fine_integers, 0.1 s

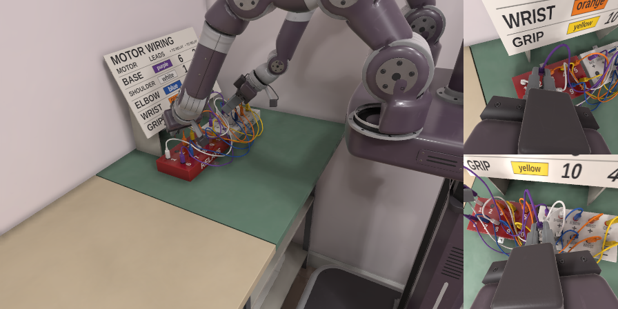R 557 -43 121, 68 25 -69, 34 -94 0, 11. L 614 161 122, 64 -35 -69, -48 -88 0, 11. Base. Camera 17 814 565, 45 -72 -53, -86 -50 -4
55720,-4346,12052,-27246,-4825,-11715,1088,61352,16094,12180,26316,-6808,11347,1088,0,0,0

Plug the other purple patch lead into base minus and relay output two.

55735,-4341,8741,-27351,-4762,-11787,0,61338,16188,8854,26240,-6727,11386,0,9,0,0
